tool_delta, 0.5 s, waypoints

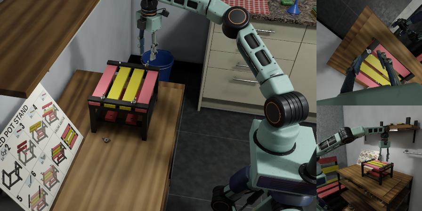R -6 797 1323, -1 100 0, 73 1 -68, 56. Base. Camera 1064, 3 64 77, 100 -5 0

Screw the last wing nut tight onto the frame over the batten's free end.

R500499490500500500528 B500500500
